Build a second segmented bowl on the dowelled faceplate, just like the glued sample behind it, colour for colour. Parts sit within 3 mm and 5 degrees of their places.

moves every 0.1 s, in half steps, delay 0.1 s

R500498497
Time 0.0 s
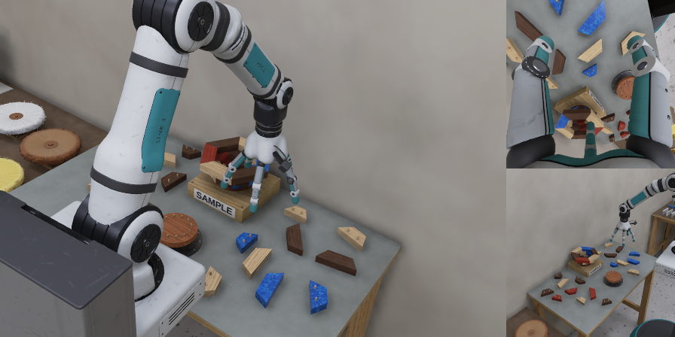C535 R515700517500600500414500551158t500410647i585472647m553573647r447573647l415472647e471575450

Rt500508503i496502502m498497502r503497502l504502502
Rt500537510i482508507m488484507r512485507l518508507
Rt500569507i461516510m475466510r526467510l538517510
Rt500591489i450520507m468456507r533458508l549522507
Rt500578476i455517502m470460502r531461502l545519502
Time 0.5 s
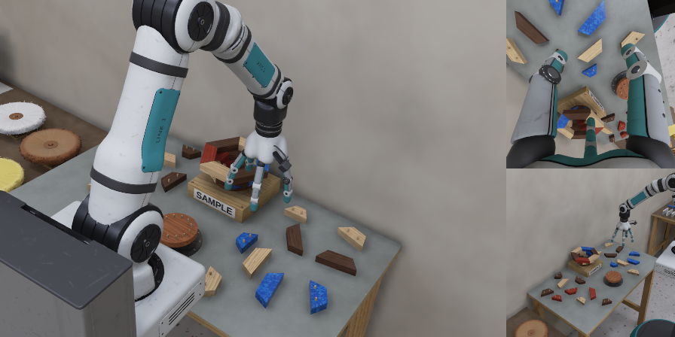C535 R515700517500600500414500551119t500444656i570479653m543559653r457560653l429479653e471575450

Rt500546478i471511499m481475499r520475499l529512499
Rt500518489i494503500m496495500r507492499l506503500
Rt500505497i497501499m499498499r501499499l503501499
Rt500496503i494501492m497496492r504492491l507500492
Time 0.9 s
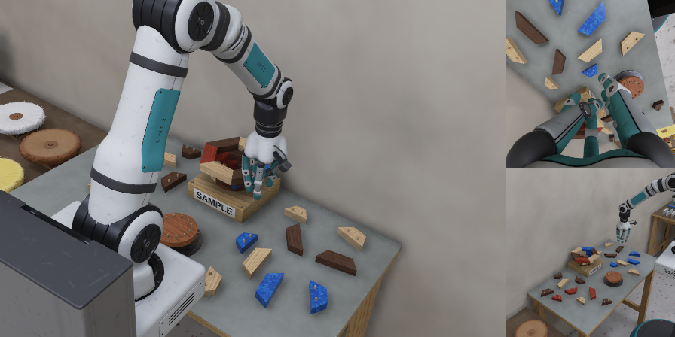C535 R515700517500600500414500551034t500520635i529495656m516523656r486524656l471497656e471575450

Rt500489507i488501474m496494475r502494474l509498473
Rt500485510i496497459m500499458r498499458l505496458
Rt500481511i504495464m503504464r495505464l498495463
Rt500485509i510495477m503506475r497506475l492495480
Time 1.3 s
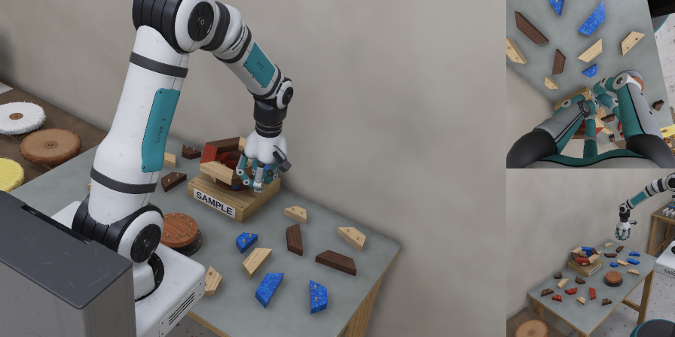C535 R515700517500600500414500551022t500517637i517497640m512516642r488516641l482497640e471575450

Rm502503490r498503490l494497494
Ri504499496m502503497r499502497l495498497
Rt500497501m500500499r500499500l498499497
Rt500488504m496495502r503495502
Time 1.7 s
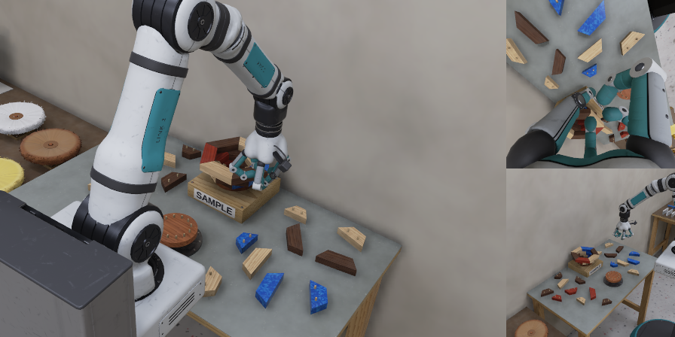C535 R515700517500600500414500551019t500501646i525492609m515521609r485521609l476492611e471575450

Rt500488504m497495502
Rt500488504m497495502r504495502
Rt500488503m496495502r504495502
Rt500488502m496495501r504495501
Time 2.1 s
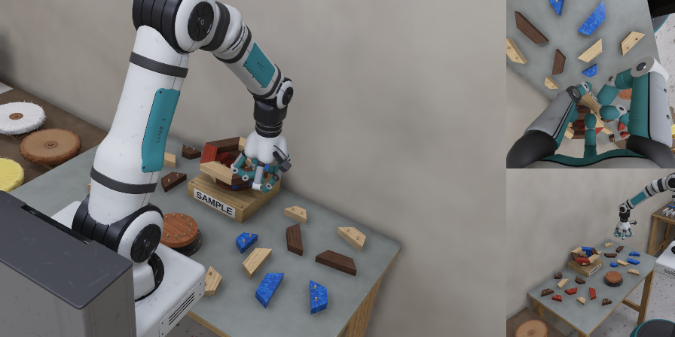C535 R515700517500600500414500551019t500489651i526492608m513517611r487516611l475491608e471575450

Rt500488502m497496502r503497502
Rt500488501m499498503r501499503
Rt500488501m500500504r500500504
Rt500488500m500500504r500500504
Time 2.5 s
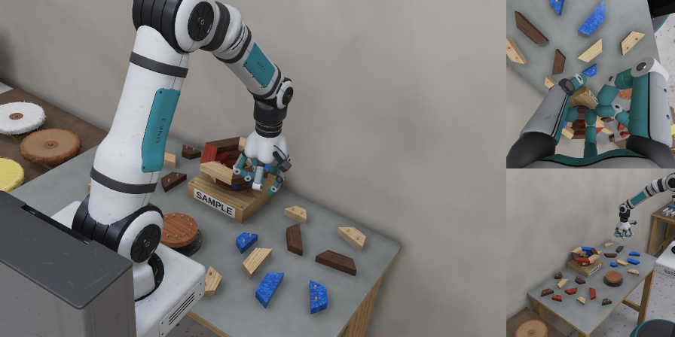C535 R515700517500600500414500551022t500474653i526492608m509512614r491512614l475491608e471575450

Rt500488500m500501504r500500504
Rt500488499m500501504r500501504
Rt500488499m501501504r499501504
Rt500493498m501501504r499501504
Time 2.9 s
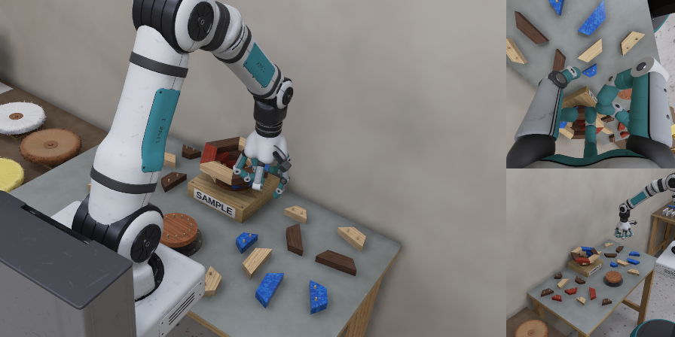C535 R515700517500600500414500551032t500459653i526492608m509513619r491513619l475491608e471575450

Rt500499498m501501504r499501504
Rt500503498m501501504r499501504
R501498494t500505498m501501504r499502504
Rt500506498m501502504r499502504
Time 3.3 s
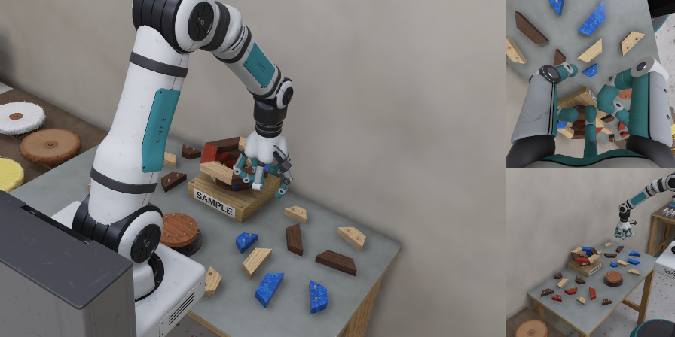C535 R515700517500600500414500551038t500455651i526492608m511515625r489515625l475491608e471575450

Rt500506498m501502504r499502504
Rt500505497m501502504r499502504
Rt500505497m501502504r498502504
Rt500505497m501502504r498502504
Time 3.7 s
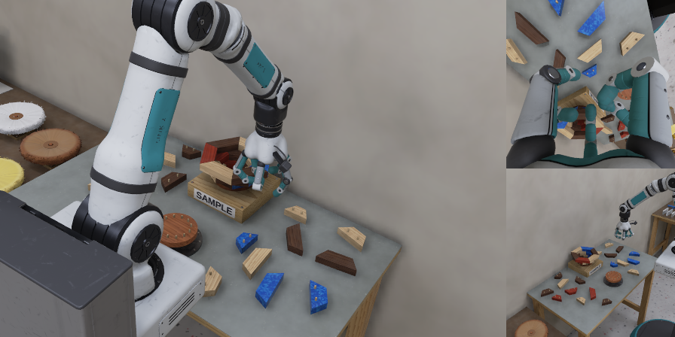C535 R515700517500600500414500551037t500462648i526492608m512517630r488517630l475491608e471574450

R500510497t500504498m502502504r498502504e500512500
R500526497m502502504r499502504e500530500
R500540497m502502504r499502504e500542500
R500540497m502502504r498502504e499544498
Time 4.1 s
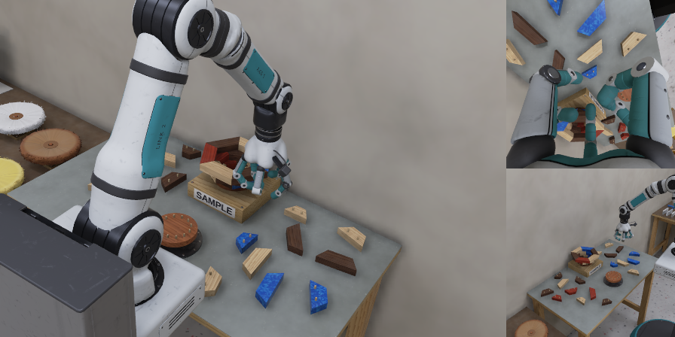C535 R515703516500600500414500551038t500466645i526492608m514519634r486519634l475491608e471577450

R500532497m502502504r498502504e499536498
R500516497m502503504r498503504e499520498
Rm502503504r498503504
Rm502503503r498503503
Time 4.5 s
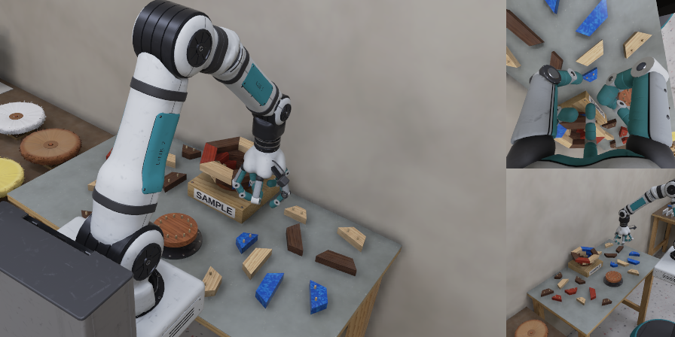C535 R515710517500600500414500551043t500466645i526492608m517522640r484522640l475491608e470585449

Rm502503503r498503503
Rt500499500m502503503r498503503
R498500497t500498501m502503503r498503503
R484504499500496500500t500497502m502503503r497503503
R468508504500492500500m502503503r498503503
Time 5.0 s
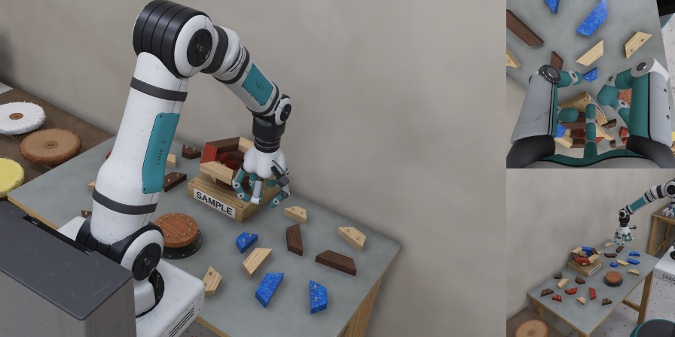C535 R514710517500600500414500551050t500466645i526492608m520527644r481527644l475491608e471585449

R447514510500488500500
R431518512502484499500
R415524514501480502500
R405528517501476502500
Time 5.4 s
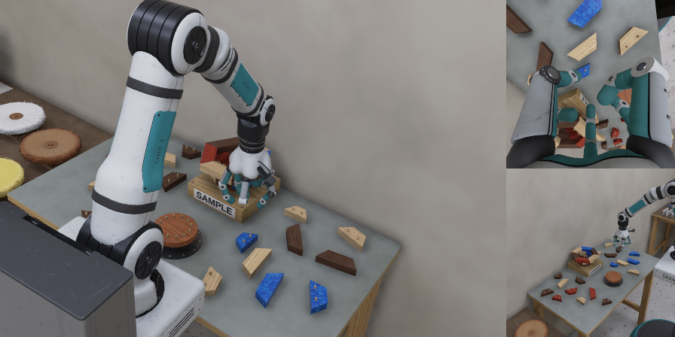C535 R504713519501600500410501544057t500464647i526492608m522530647r479530647l475491608e468584450

R393532519501474502500
R387532521501474502500
R380534521501472502500
R377536523501470502500
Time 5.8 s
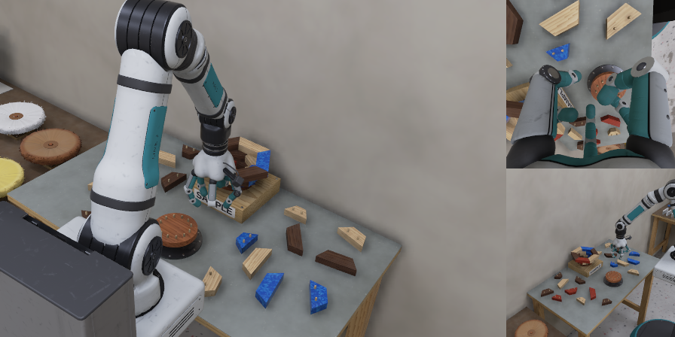C535 R482720523500600500404500526057t500464647i526492608m522530647r479530647l475491608e462585454

R374538523501468502500
R374538523501468502500
R374536523501468502500
R373536524501468502500
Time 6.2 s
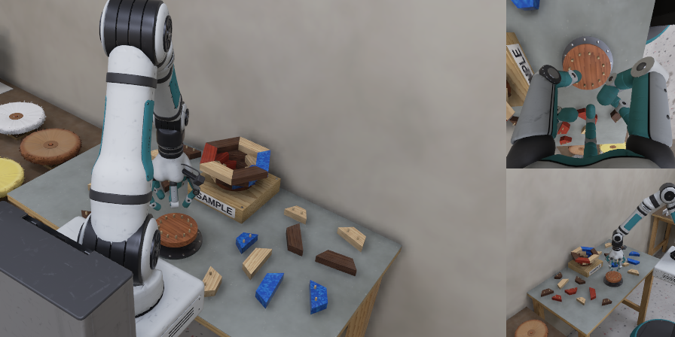C535 R455728529501600500400501504057t500464647i526492608m522530647r479530647l475491608e453588463

R377536523501470502500
R381536523501472502500
R389532522501474502500
R395530520501474502500
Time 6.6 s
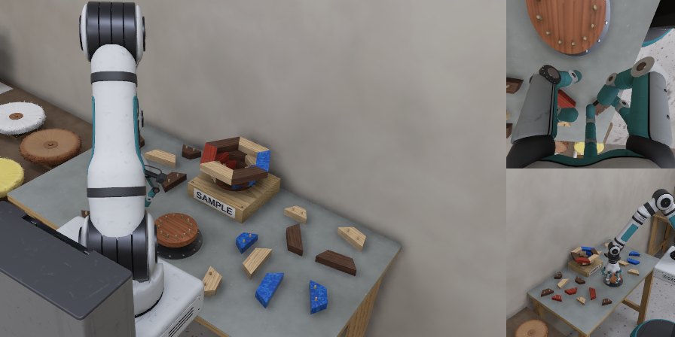C535 R432735534501600500401501484057t500464647i526492608m522530647r479530647l475491608e441594471

R408526518500476503500
R418524515500480503500
R434518513501484502500
R449514509501488502500
